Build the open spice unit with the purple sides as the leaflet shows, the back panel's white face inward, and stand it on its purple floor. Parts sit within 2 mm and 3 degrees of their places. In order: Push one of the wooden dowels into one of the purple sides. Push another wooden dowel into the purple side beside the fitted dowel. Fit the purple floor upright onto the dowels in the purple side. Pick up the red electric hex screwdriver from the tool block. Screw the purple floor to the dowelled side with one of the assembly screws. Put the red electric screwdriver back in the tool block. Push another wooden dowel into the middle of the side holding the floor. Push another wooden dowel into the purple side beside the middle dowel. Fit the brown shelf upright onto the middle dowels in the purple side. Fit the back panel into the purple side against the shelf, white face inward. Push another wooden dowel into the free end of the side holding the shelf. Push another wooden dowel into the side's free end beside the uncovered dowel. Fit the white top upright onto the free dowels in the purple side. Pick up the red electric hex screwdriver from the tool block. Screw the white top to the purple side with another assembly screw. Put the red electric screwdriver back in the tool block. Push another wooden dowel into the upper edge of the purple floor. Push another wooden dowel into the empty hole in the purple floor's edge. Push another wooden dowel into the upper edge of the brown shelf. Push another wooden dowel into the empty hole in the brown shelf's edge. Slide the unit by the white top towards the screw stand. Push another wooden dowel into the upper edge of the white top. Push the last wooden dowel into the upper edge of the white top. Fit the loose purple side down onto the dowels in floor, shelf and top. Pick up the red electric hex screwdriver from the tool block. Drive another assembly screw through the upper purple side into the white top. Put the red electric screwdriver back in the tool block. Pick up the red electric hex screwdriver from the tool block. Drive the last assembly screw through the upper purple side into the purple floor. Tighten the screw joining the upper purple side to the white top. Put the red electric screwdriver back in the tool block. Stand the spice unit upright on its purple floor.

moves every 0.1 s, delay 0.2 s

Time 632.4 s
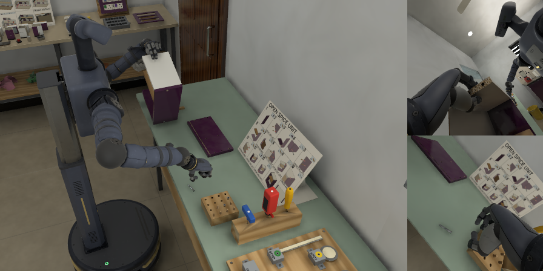C539 R496785525500600500576500565008t517530606i518564608m506543574r490541566l479539560e429693461 L437722676533537413487593535009t515466624i523442625m506442625r490457556l478458551e359767702

R483535512
R489530508
R495524504
R499514501
hold
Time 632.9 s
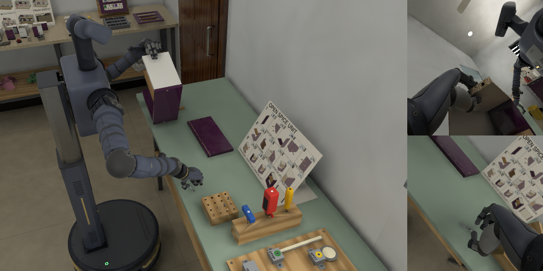C539 R487803531500600500576500565008t517530606i518564608m506543574r490541566l479539560e435704462 L437722676533537413487593535009t515466624i523442625m506442625r490457556l478458551e359767702

hold
hold
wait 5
R504504501500503500500
R507508502500505500500
R505509502
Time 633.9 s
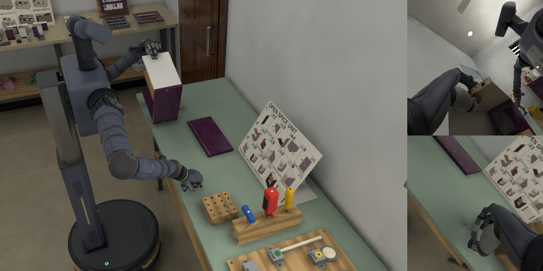C539 R487806531500600500576500565008t517530606i518564608m506543574r490541566l479539560e436707462 L437722676533537413487593535009t515466624i523442625m506442625r490457556l478458551e359767702

R501509500
R500509499
R500508500
R500505500
hold
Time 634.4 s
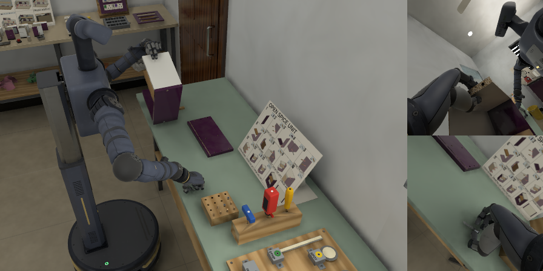C539 R489810531500600500579500562008t517530606i518564608m506543574r490541566l479539560e439710463 L437722676533537413487593535009t515466624i523442625m506442625r490457556l478458551e359767702

Rt500504501i500496501
hold
hold
Rt500503500i500496501
Ri500496501
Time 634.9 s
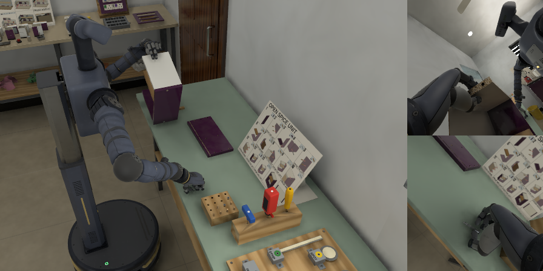C539 R490810532501600500579499561005t517532606i518562607m506543574r490541566l479539560e440710463 L437722676533537413487593535009t515466624i523442625m506442625r490457556l478458551e359767702

Rt501500500i500496500
Rt500497500i500495500
hold
hold
Ri500496501
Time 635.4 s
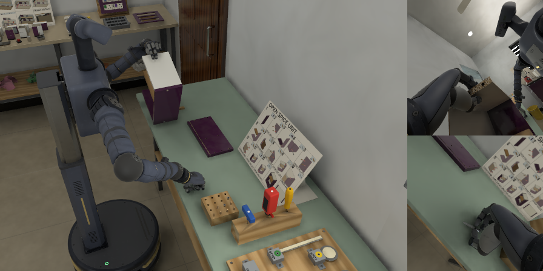C539 R490810532501600501579499561002t517534606i518558607m506543574r490541566l479539560e440711463 L437722676533537413487593535009t515466624i523442625m506442625r490457556l478458551e359767702

hold
Ri500496500
Ri500495500
Rt500501500i500499500
Rt501504499i501498499m500500498r500500498l500500498
Rt501505499i501497499m500500497r500500497
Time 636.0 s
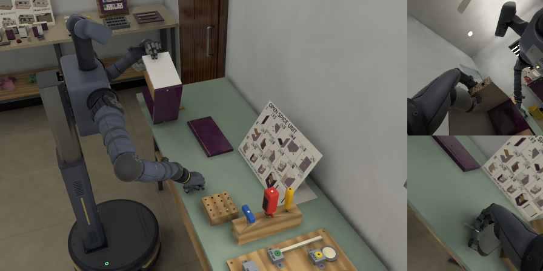C539 R490810532501600501579499562002t517532606i519554607m506543574r490541566l479539560e440711463 L437722676533537413487593535009t515466624i523442625m506442625r490457556l478458551e359767702

R498502498m500500497l501500497
R498498498m500500497r500500497
R498495498t500503499i500497499m500500497r500500497l501501497
R500492499i500496499m500500497r500500497
R500492500t500503499m500500497r500500497l500500498
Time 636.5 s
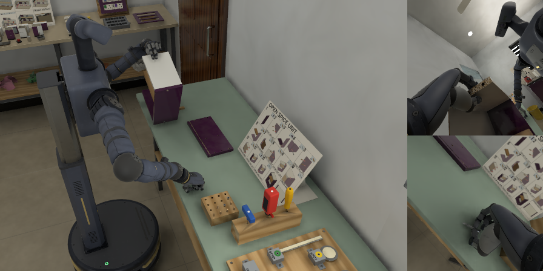C539 R489810531500600500579500561000t518535606i520553607m506543570r490540563l479539557e439710463 L437722676533537413487593535009t515466624i523442625m506442625r490457556l478458551e359767702

R500492501t500504499m500500497r500500497l500500498
R500492500t500503499m500500497r500501498
R500491499m500501498l500501499
R499491500
R499492500
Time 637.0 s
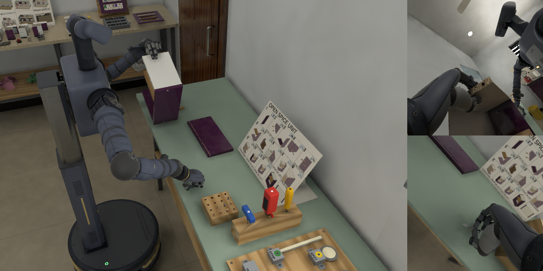C539 R489806531500600500579500561000t517536606i519552608m506544566r491541559l479540553e438708463 L437722676533537413487593535009t515466624i523442625m506442625r490457556l478458551e359767703

R500494500
hold
hold
hold
R500496510501501503500
R500491520502502506500
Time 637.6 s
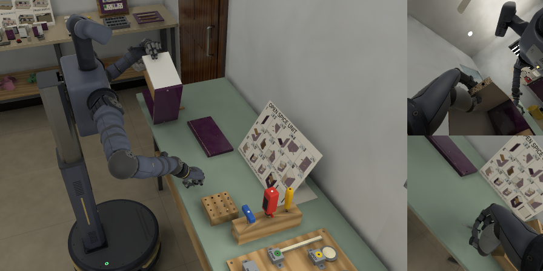C539 R489803531500600500579500562000t517536606i519552608m506544565r491541559l479541553e436706462 L437722676533537413487593535009t515466624i523442625m506442625r490457556l478458551e359767702

R500489525502503507500
R500489526502503506500
R500490525502502506500
R499490524502502506500
R499490524502502506500
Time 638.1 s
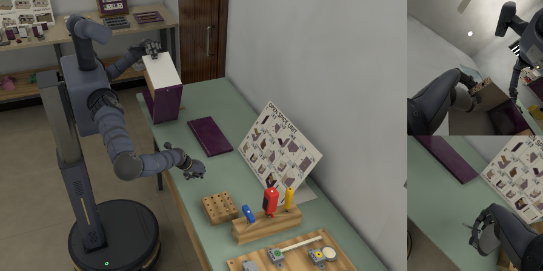C539 R489799540492600503581505559000t517536606i519552608m506544565r491541559l479541553e440710464 L437722676533537413487593535009t515466624i523442625m506442625r490457556l478458551e359767702

R500490525502502507500
R500490525502502507500
R500489525502503506500
R499489524502503506500e517508511
R499489524502502506500
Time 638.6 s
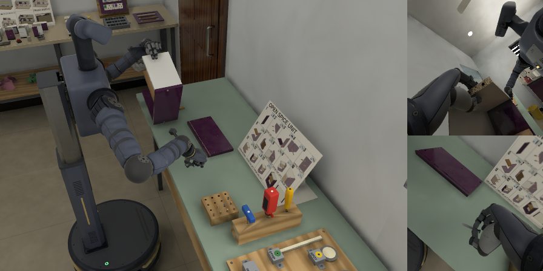C539 R488794554480598507582513556000t517536606i519552608m506544565r491541559l479541553e448716468 L437722676533537413487593535009t515466624i523442625m506442625r490457556l478458551e359767702

R498489523502502506500
R497489523502502507500
R497487523502503506500
R495487522502503506500
R494486522502502506500
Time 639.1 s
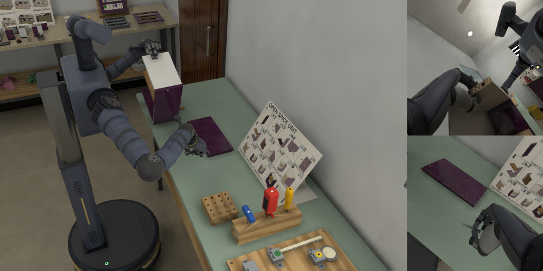C539 R487787568468594511582521553000t517536606i519552608m506544565r491541559l479541553e457721474 L437722676533537413487593535009t515466624i523442625m506442625r490457556l478458551e359767702

R493486521502502506500
R492486520502502506500
R491485520502502506500
R491485519502502506500
R490485518502502506500i501496497m500500501r499501500
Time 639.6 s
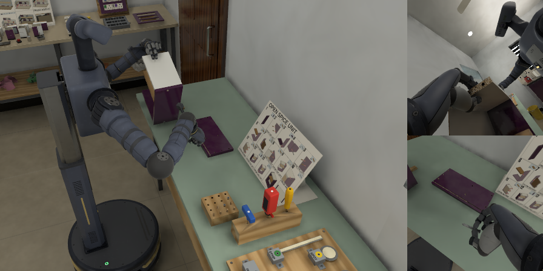C539 R484780579460590516582528550000t517536606i519552608m506544565r491541559l479541553e464724481 L437722676533537413487593535009t515466624i523442625m506442625r490457556l478458551e359767702

R489484518502502506500
R488484518502502506500
R489484517502502506500
R489484517502502506500t500502499i500497498
R488484517502502506500m500500501r500500501l500500501
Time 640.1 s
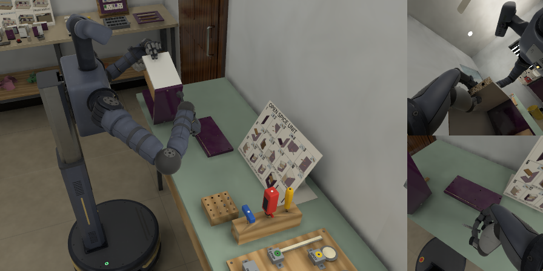C539 R477771590449584521580536548000t517535606i519552607m506544566r490542559l479541553e470726488 L437722676533537413487593535009t515466624i523442625m506442625r490457556l478458551e359767702

R488484517502502505500m500500502e510497513
R488484517502502505500
R487484517502502506500
R487484517502502506500
R488484517502502506500
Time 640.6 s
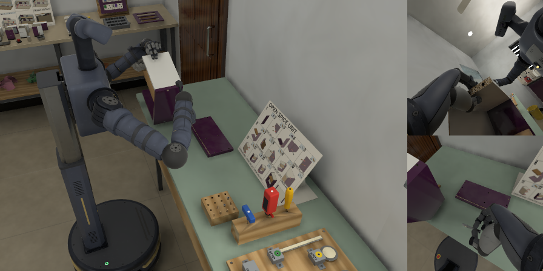C539 R471762600442577526578543546000t517535606i519552607m506544567r490542560l478541554e475725495 L437722676533537413487593535009t515466624i523442625m506442625r490457556l478458551e359766702

R489485517502502505500
R489486516501502505500
R491487515501502504500
R492489514
R493492513501500501500
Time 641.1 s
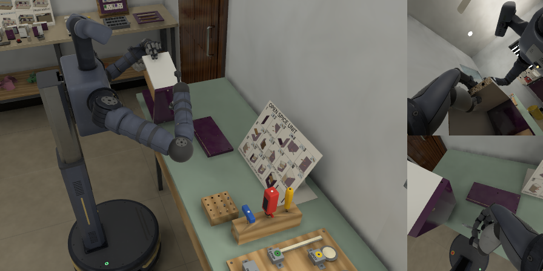C539 R464754609435570530575550544000t517535606i519552607m506544567r490542560l478541554e480725504 L437722676533537413487593535009t515466624i523442625m506442625r490457556l478458551e359767702

R495494513501500501500
R496494512
R495494511
R495495511
R496496511
